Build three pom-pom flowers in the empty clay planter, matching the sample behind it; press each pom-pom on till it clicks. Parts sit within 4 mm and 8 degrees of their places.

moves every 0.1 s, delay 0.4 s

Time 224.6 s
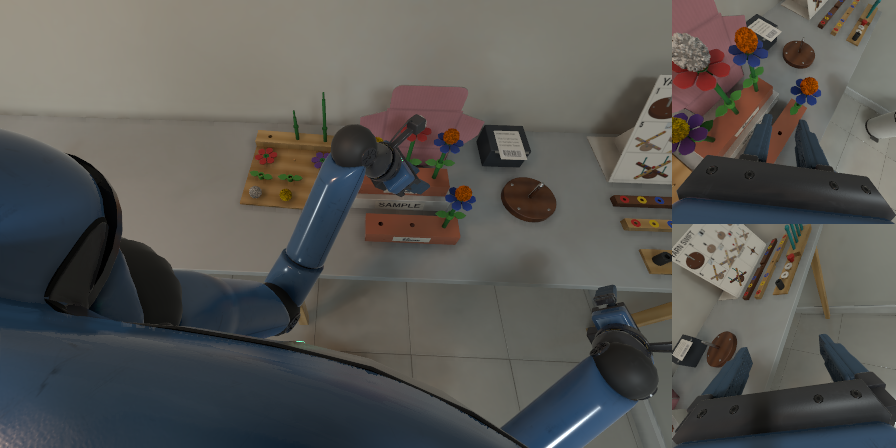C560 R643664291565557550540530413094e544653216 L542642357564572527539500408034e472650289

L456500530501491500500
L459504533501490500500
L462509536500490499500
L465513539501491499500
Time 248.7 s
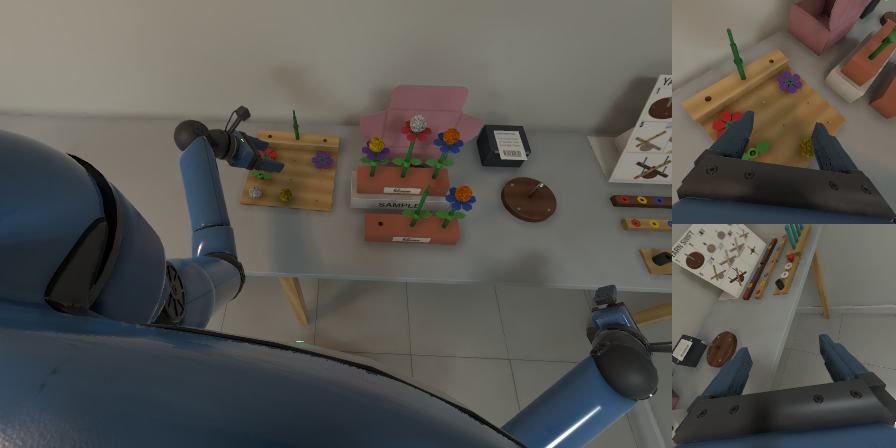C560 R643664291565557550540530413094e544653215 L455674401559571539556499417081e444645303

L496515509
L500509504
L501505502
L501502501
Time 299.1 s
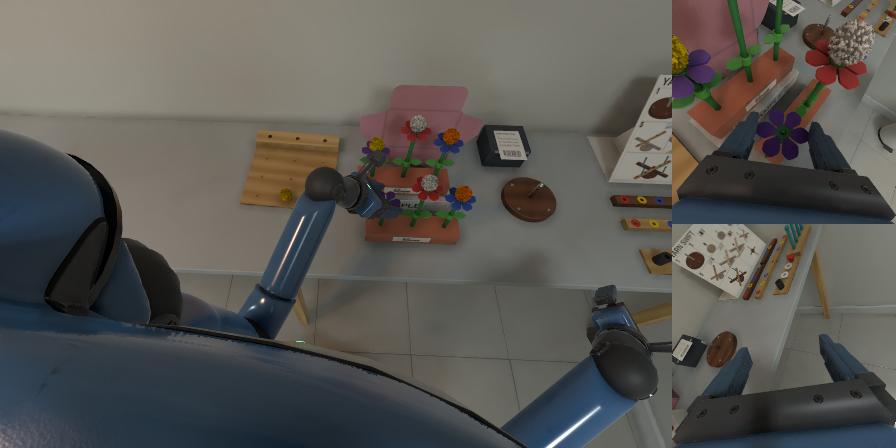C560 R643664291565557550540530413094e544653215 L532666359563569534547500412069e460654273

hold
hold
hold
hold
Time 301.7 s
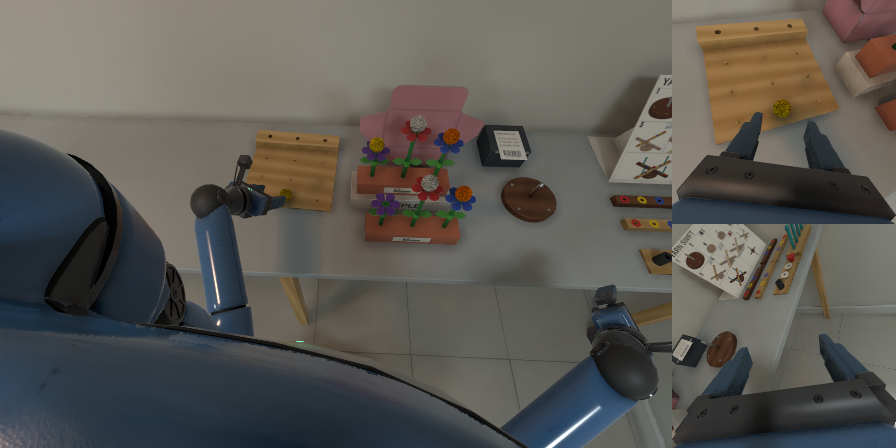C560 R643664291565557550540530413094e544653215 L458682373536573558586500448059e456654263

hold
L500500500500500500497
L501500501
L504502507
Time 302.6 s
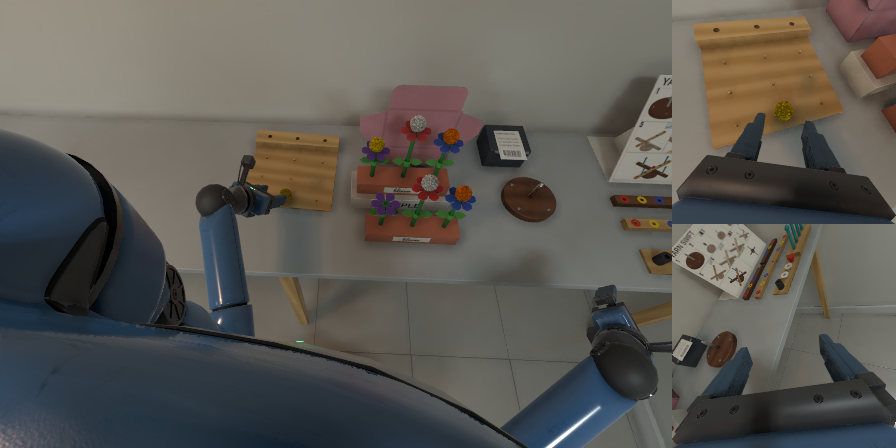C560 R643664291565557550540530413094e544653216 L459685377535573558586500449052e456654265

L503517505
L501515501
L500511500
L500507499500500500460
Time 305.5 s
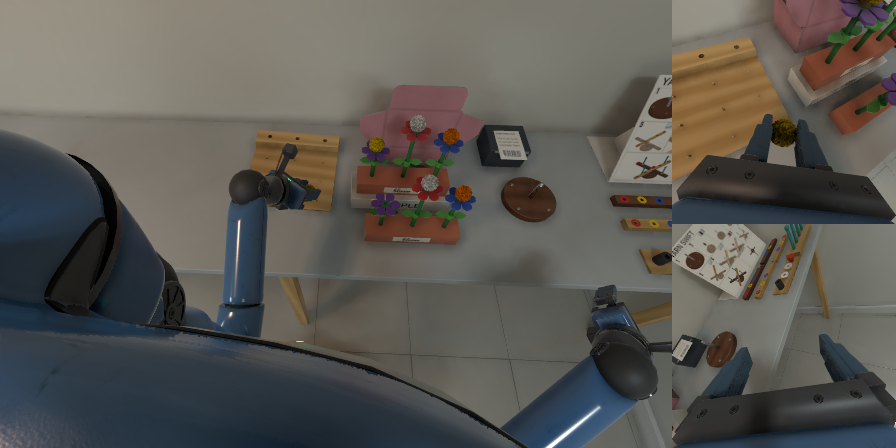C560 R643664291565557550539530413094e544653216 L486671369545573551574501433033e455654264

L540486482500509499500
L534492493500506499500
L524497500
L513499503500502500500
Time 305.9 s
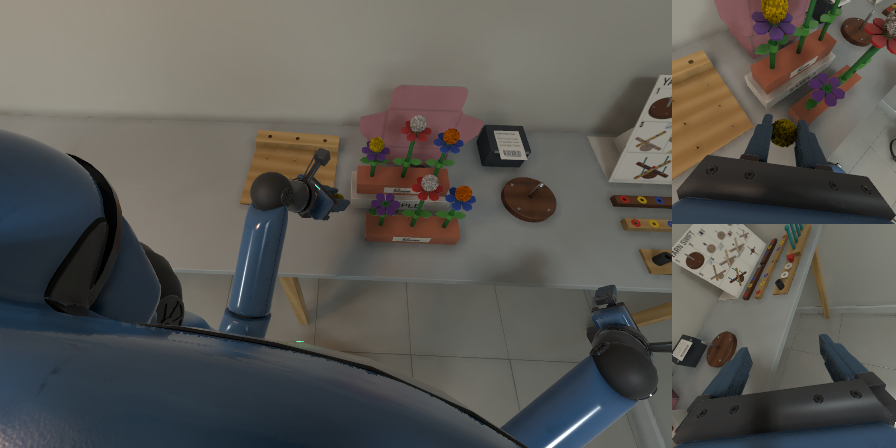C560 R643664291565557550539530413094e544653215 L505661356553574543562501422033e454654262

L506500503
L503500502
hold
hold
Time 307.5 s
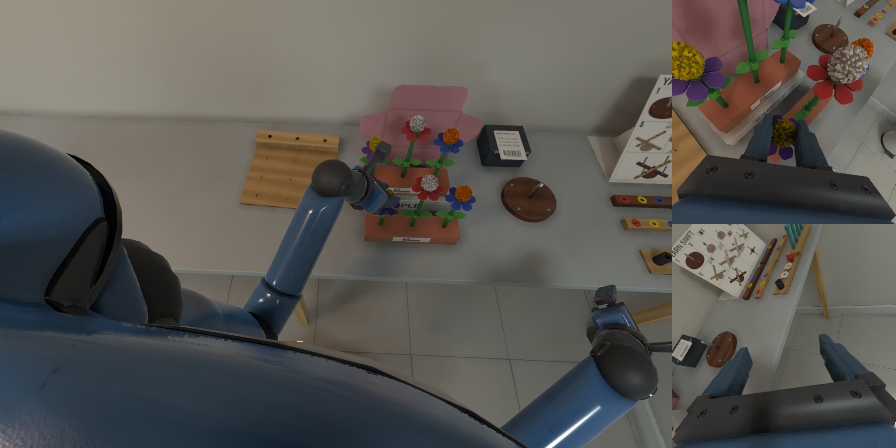C560 R643664291565558550539530413094e543653215 L532660359557573537554500416033e462653276

hold
L500504500
L500508500
L499511500
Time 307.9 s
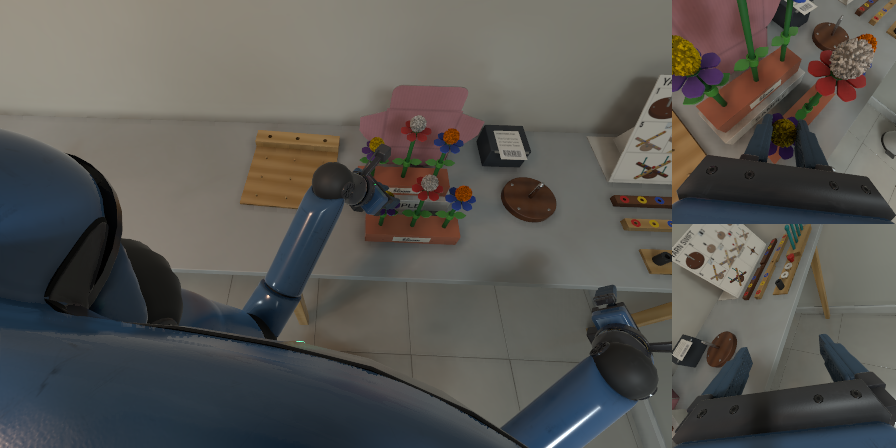C560 R643664291565557550540530413094e544653215 L532662359557573537554500416033e461654275

L499516499
L499520500498500501500
L500523500
hold
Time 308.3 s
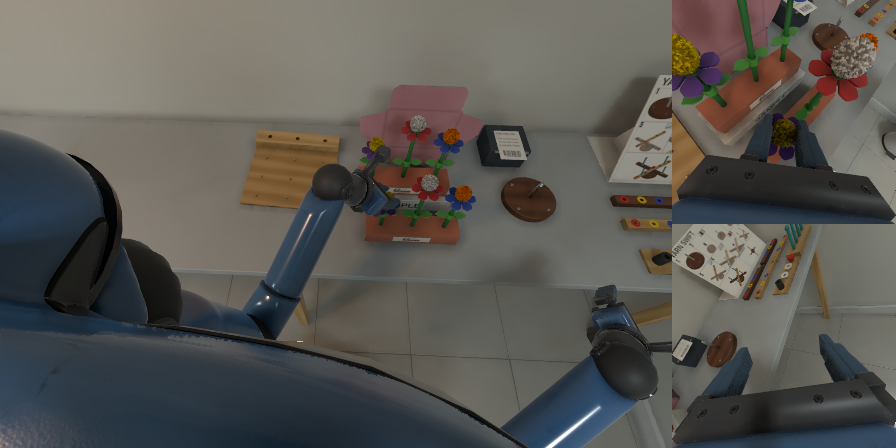C560 R643664291565557550540530413094e544653216 L533663359558573537554501416033e461654275

L500522500
L500516501
L500508501
L500501501
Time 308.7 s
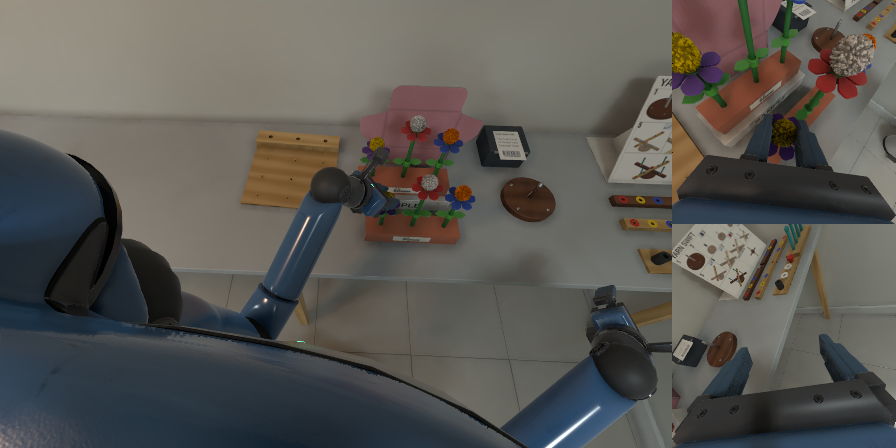C560 R643664292565557550540531413094e544653217 L533663360559570539554501416033e461654276

L500494500
L500493500
hold
hold
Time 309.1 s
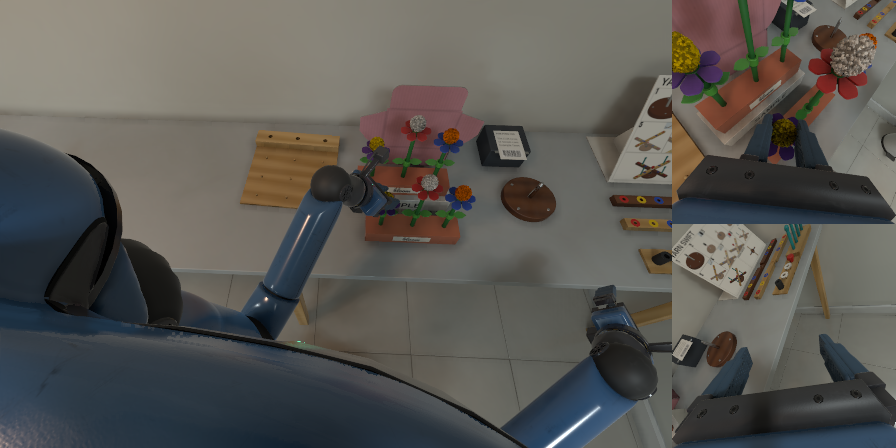C560 R643664291565557550540530413094e544653216 L532663359558572538554500416033e461654275

hold
hold
L500504500
L499507499500500500522
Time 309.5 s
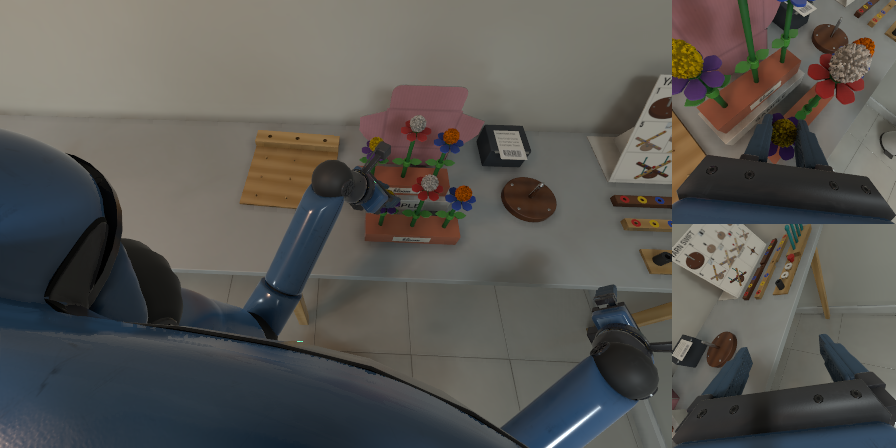C560 R643664291565557550540530413094e544653216 L532661359557573537554500416033e462654276

L499505499
hold
hold
hold
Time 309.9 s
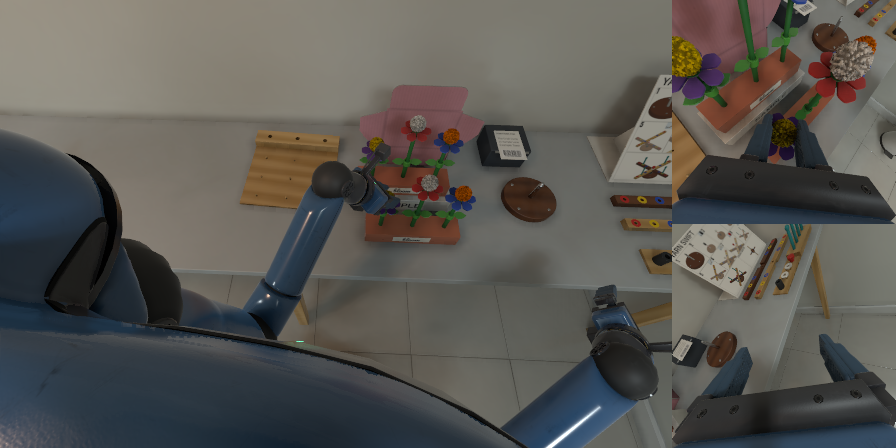C560 R643664291565557550540530413094e544653215 L532662359557573537554500416033e462654276

hold
hold
hold
L492496495
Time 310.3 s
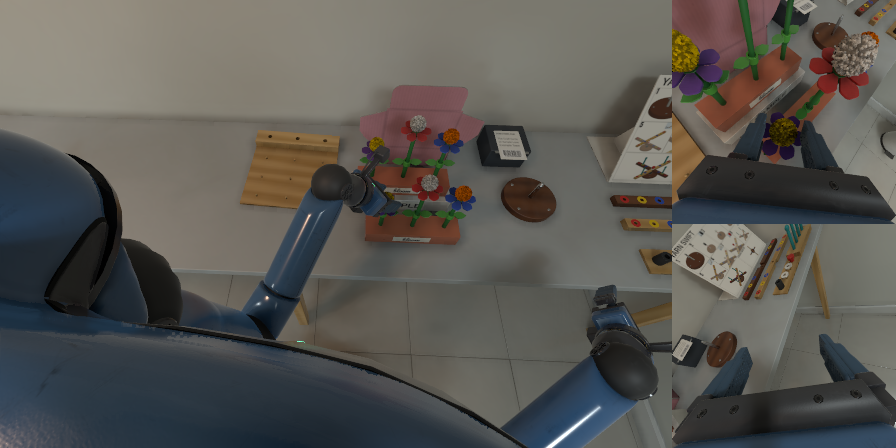C560 R643664291565557550540530413094e544653216 L532663359558573537554500416055e461654275

L482492488500500500520
L472490482
L466490478
L470493480
L478496486
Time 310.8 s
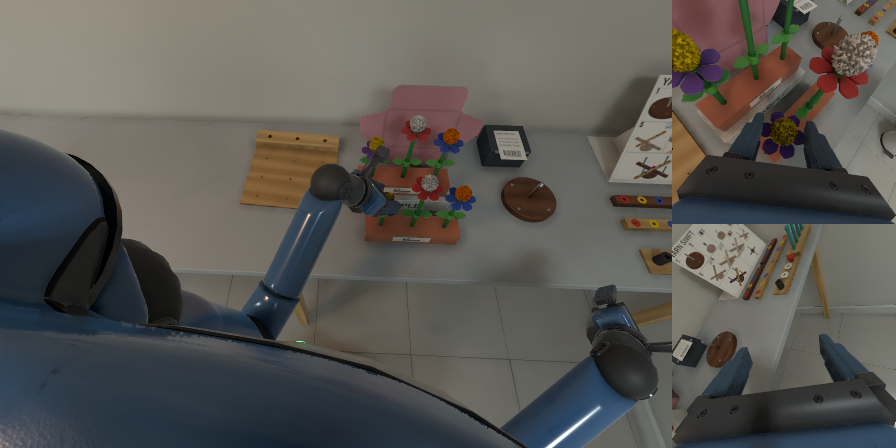C560 R643664291565558550539530413094e543653215 L531662358557573537554500416055e460654274

L486499492
L492500496
L496500498
L498500498
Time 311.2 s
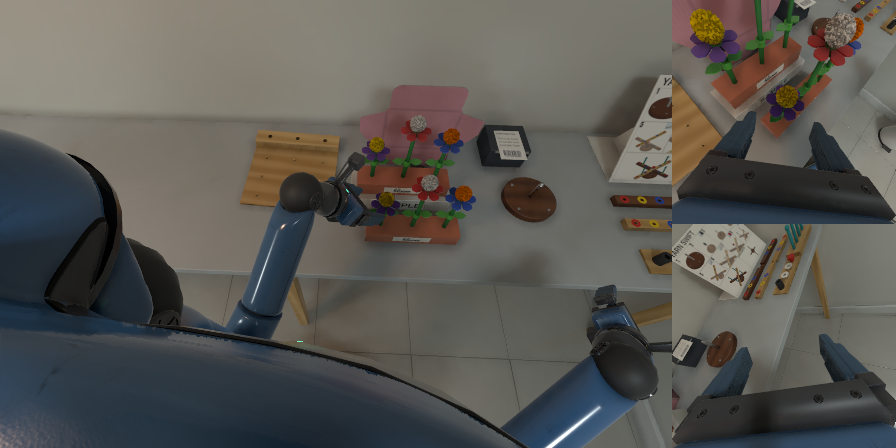C560 R643664291565557550540530413094e544653215 L519659350558573537554500416075e455654264

hold
hold
hold
hold
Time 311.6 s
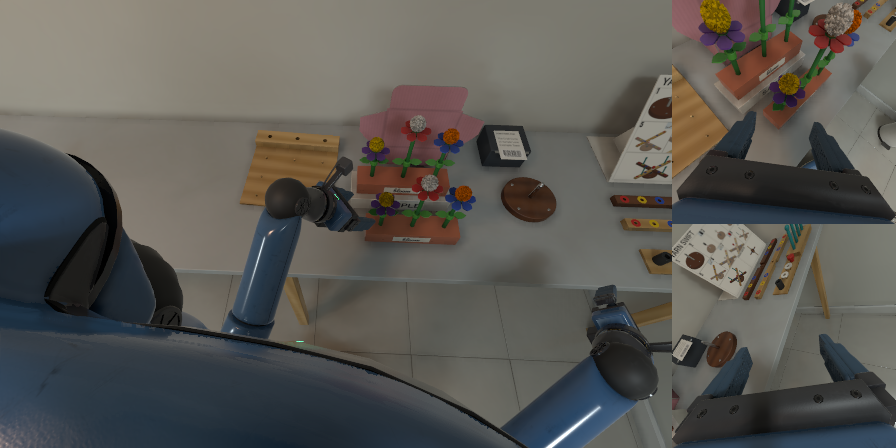C560 R643664291565557550540530413094e543653215 L513658347558573537554500416075e453654261

hold
hold
hold
hold
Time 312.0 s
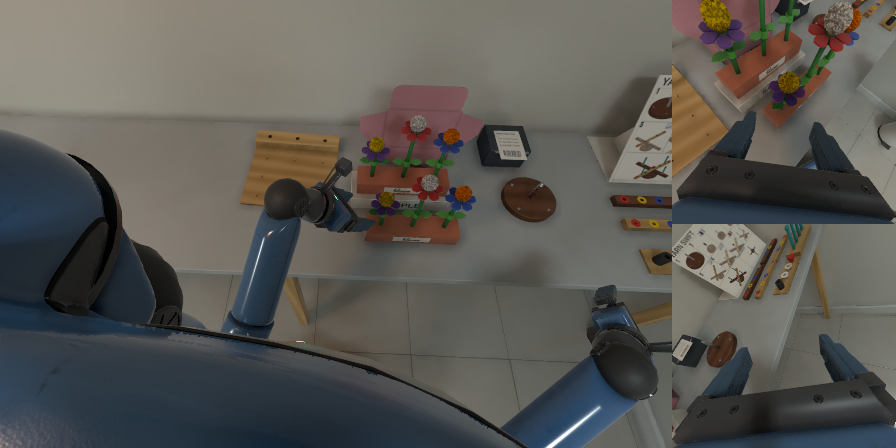C560 R643664291565557550540530413094e544653216 L513658347558573537554500416075e453654260

hold
hold
hold
hold
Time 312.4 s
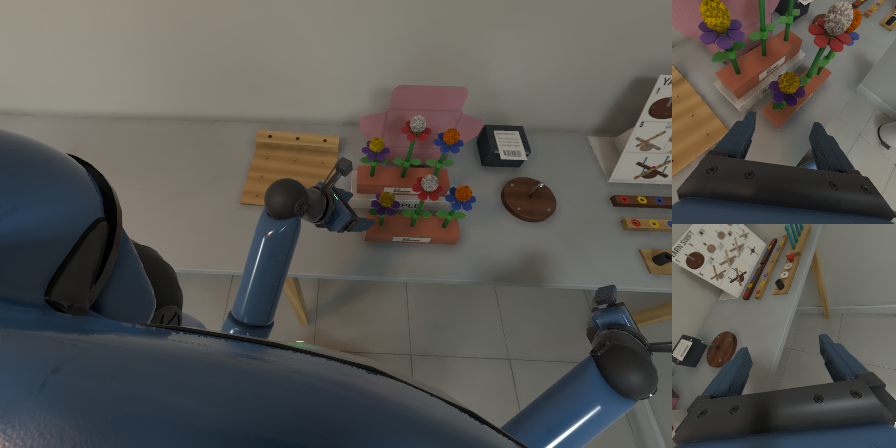C560 R643664291565557550540530413094e544653215 L513658347558573537554500416075e453654260

hold
hold
hold
hold
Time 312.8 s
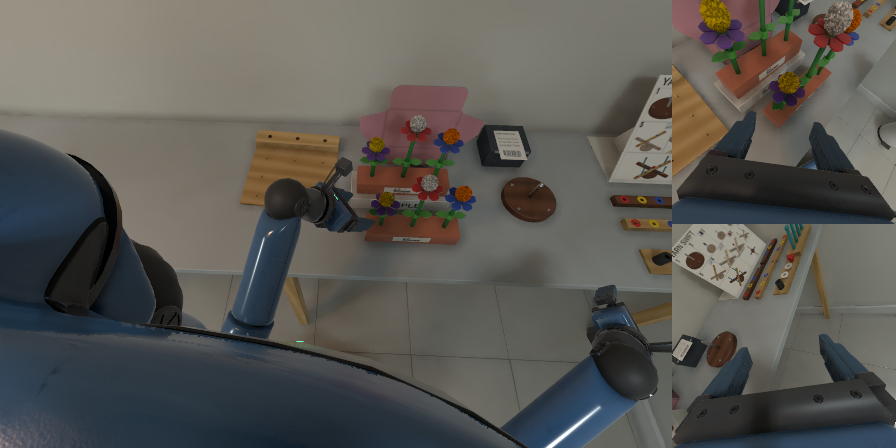C560 R643664291565557550540530413094e544653215 L513658347558573537554500416075e453654260

done
